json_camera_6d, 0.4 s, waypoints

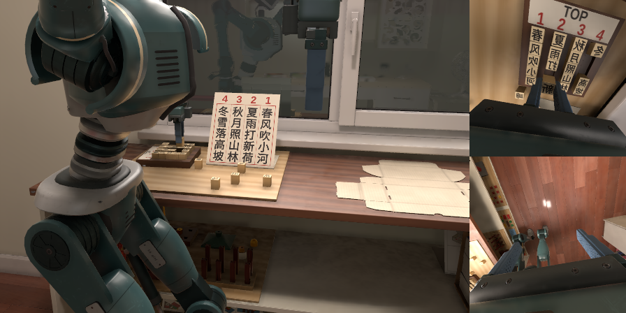R 107 -85 591, 0 96 29, -17 28 -94, 110. L -195 -63 1555, 1 96 28, 14 -28 95, 23. Base. Camera 478, 0 -96 -28
{"right": {"position": [0.107, -0.085, 0.591], "rotation": [0.985, 0.051, -0.163, -0.170, 0.282, -0.944], "gripper": 0.110}, "left": {"position": [-0.195, -0.063, 1.555], "rotation": [-0.991, -0.029, 0.132, 0.135, -0.276, 0.952], "gripper": 0.023}, "base": [0.000, 0.000, 0.000]}

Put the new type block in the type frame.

{"right": {"position": [0.107, -0.085, 0.591], "rotation": [0.985, 0.051, -0.163, -0.170, 0.281, -0.944], "gripper": 0.110}, "left": {"position": [-0.200, -0.056, 1.560], "rotation": [-0.991, -0.036, 0.126, 0.131, -0.277, 0.952], "gripper": 0.000}, "base": [0.000, 0.000, 0.000]}
